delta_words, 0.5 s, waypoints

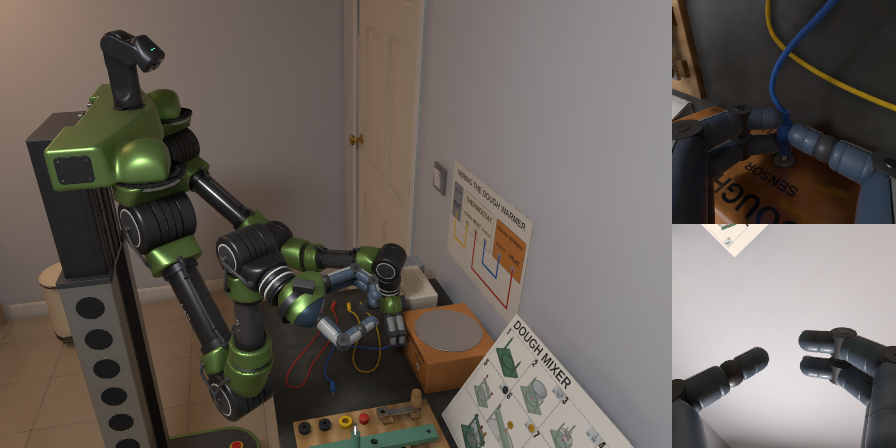R 59 476 653, 99 13 -11, 15 -43 89, 23, tips 0 -20 129, 12 19 131, -12 19 131. L 143 913 1091, 11 85 -51, -11 53 84, 4, tips 0 12 127, 12 -9 130, -12 -10 130. Base. Camera 1808, -1 45 89, 100 1 0

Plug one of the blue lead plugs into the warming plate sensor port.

R right 0 tipaway 0 open 1t500499500i500500500m500500500 L right 20 up 3 away 5 tipaway 0 close 4t500491494i500508496m500509495 B500500500
